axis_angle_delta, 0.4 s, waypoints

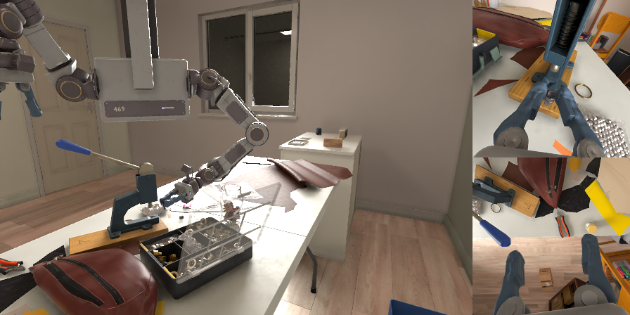R 380 -250 328, 0 0 -100, 86 -50 0, 72. L 198 43 16, 50 -83 -25, -85 -52 -1, 12. Base. Camera 1061 55 363, -94 25 -23, 26 96 -1

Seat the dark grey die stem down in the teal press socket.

right position: 0.0 0.0 0.0; rotation: 0.91 0.42 0.01 0.1
left position: 0.6 -0.9 -0.7; rotation: 0.86 0.46 0.21 0.4; gripper: 0.0
base: 0.0 0.0 0.0
